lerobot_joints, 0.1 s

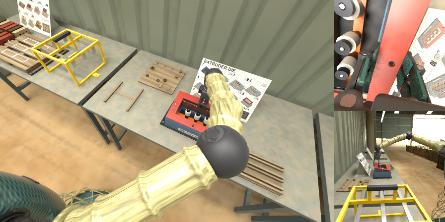R joints 122 44 31 73 -56 -61 -74, 887 -529 128, 9 -1 -100, 99 -11 9, 42. Torso joints 651. Base. Camera 252 -479 863, 55 15 -82, 34 -94 5
{"j1.pos": 122.3, "j2.pos": 43.6, "j3.pos": 30.8, "j4.pos": 72.5, "j5.pos": -56.4, "j6.pos": -61.4, "j7.pos": -73.8, "grip.pos": 38, "t1.pos": 650.8, "forward.pos": 0.0, "left.pos": 0.0, "turn_left.pos": 0.0}

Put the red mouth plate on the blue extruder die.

{"j1.pos": 121.7, "j2.pos": 43.2, "j3.pos": 30.7, "j4.pos": 71.9, "j5.pos": -55.9, "j6.pos": -62.1, "j7.pos": -74.1, "grip.pos": 29, "t1.pos": 650.9, "forward.pos": -0.2, "left.pos": 0.0, "turn_left.pos": 0.0}
